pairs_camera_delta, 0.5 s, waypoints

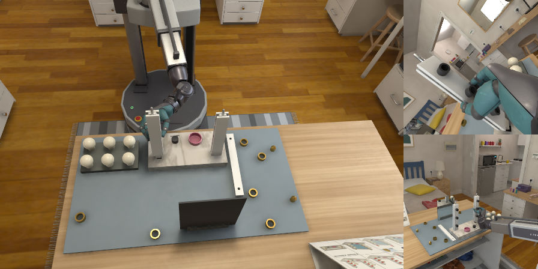R -162 -2 943, 10 83 -55, -99 3 -13, 33, tips 14 19 122, 20 67 123, 4 67 123, -12 67 120, -28 66 108. Base. Camera 973, 5 -56 -83

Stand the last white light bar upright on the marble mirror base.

position x=-2 y=+3 z=+6 grip=-15 thumb thumb_x=+0 thumb_y=+30 thumb_z=-10 index index_x=+0 index_y=-17 index_z=-4 middle middle_x=+1 middle_y=-6 middle_z=-2 ring ring_x=+1 ring_y=-7 ring_z=-2 little little_x=+1 little_y=-1 little_z=+0 | base forward=+0 left=+0 turn_left=+0.0
